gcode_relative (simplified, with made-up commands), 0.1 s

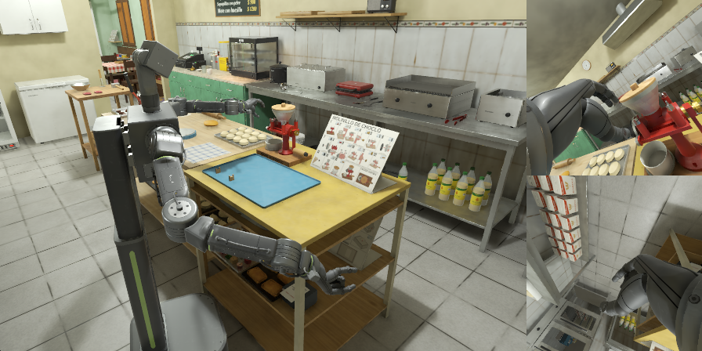R 466 -719 123, 99 -17 0, 0 1 -100, 27, tips 12 12 105, 12 66 106, 6 37 63, -8 34 55, -18 33 50. L 607 403 298, 64 30 -71, -57 -43 -69, 50, tips 12 -8 104, 20 -70 105, 5 -70 105, -8 -34 56, -18 -33 50. Base. Camera 19 -1322 765, 30 86 -42, 94 -34 -3

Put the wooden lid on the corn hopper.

T1 G91 G1 X0.0 Y0.0 Z0.0 A0.0 B0.0 C0.0 S26.9
T2 G91 G1 X-1.8 Y-0.6 Z-1.8 A0.8 B0.0 C0.0 S49.9
